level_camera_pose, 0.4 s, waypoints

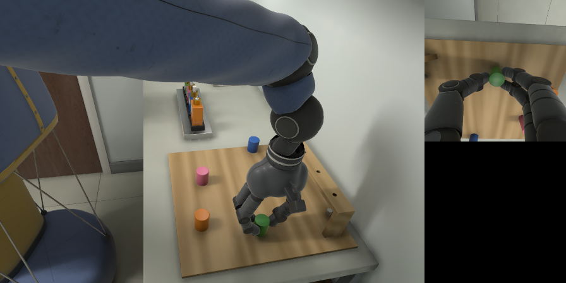R 135 483 350, -2 100 2, -98 -1 -18, 21, tips 0 -22 176, 15 22 178, -15 21 177. Base. Camera 531, 3 62 78, 100 -5 0
R534621338498600502402499482021t500500500i500500500m500500500 B500500500

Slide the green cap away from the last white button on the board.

R532621335498600501402498482006t500514495i500488496m500489496
